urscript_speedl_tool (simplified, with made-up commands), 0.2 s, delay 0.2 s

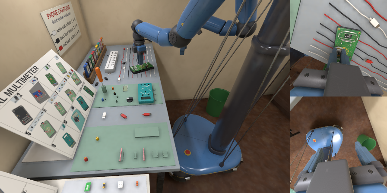R 255 410 975, 0 100 0, 36 -1 93, 94. L -49 443 880, 0 100 -1, -43 1 90, 13. Base. Camera 509, -3 65 76, 100 4 0

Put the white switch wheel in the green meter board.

right: speedl(in_tool([0.000, 0.000, 0.000, 0.00, 0.00, 0.00]), a=5)
right: rq_move(1)
left: speedl(in_tool([-0.011, 0.015, 0.020, 0.00, 0.00, 0.00]), a=5)
left: rq_move(230)
set_base([0.000, 0.000, 0.00])
